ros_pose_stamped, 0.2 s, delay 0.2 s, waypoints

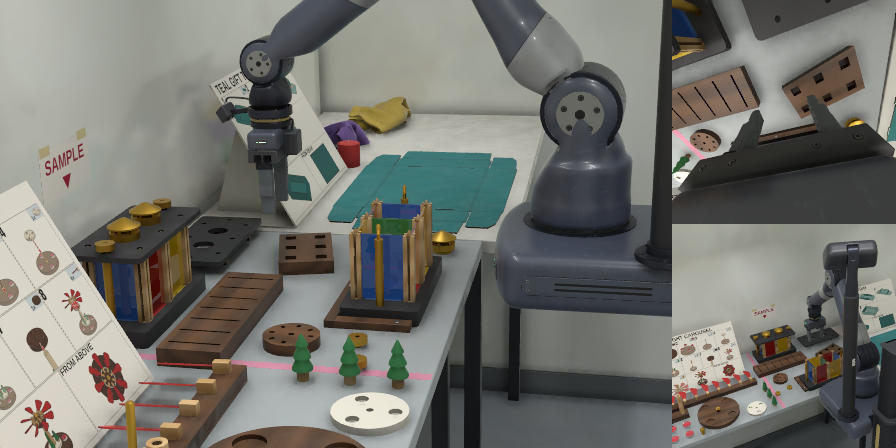R 536 -27 127, -1 1 -100, 1 -100 -1, 66. Base. Camera 36 1616 620, 23 -93 -30, -97 -23 -3
pose: {position: {x: 0.5360, y: -0.0269, z: 0.1265}, orientation: {x: -1.000, y: -0.003, z: 0.005, w: 0.003}}
gripper: {position: 0.0656}
base: {forward: 0.0000, left: 0.0000, turn_left: 0.000}

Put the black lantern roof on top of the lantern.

pose: {position: {x: 0.6351, y: -0.0906, z: 0.0821}, orientation: {x: -1.000, y: -0.002, z: 0.005, w: 0.002}}
base: {forward: 0.0001, left: -0.0002, turn_left: 0.000}
